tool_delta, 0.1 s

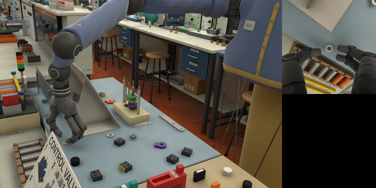R -267 540 896, 0 100 0, 87 0 -50, 42, tips 0 -33 159, 15 32 160, -15 31 160. Base. Camera 567, 1 37 93, 100 -3 0

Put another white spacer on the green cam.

R501500507500500500493t500505500i500495500m500495500
